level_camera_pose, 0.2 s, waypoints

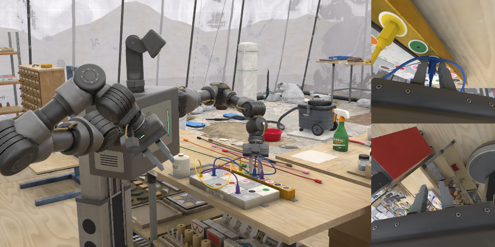R -60 337 1093, 54 80 26, -82 57 -8, 24. L 283 602 1781, -11 84 -52, 98 1 -20, 24. Base. Camera 659, 0 21 98, 100 2 0
R485584523554580526418557492024 L571651695489584448598501480024 B500500500

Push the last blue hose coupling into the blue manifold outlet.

R485584524554580526418557492024 L571650697489585448598501481024 B500500501
